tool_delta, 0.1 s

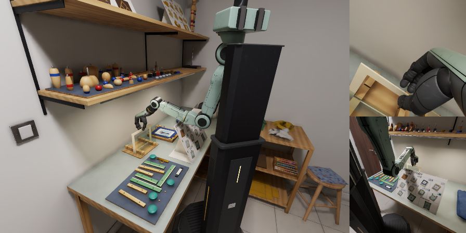R -244 557 1123, -4 100 3, -87 -5 49, 16, tips 20 38 149, 31 73 150, 8 73 150, -13 49 79. Base. Camera 741, 1 38 93, 100 -3 0

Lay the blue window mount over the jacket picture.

R500498506500500500491t500504500i500494500m500494500r500500500 B500500500
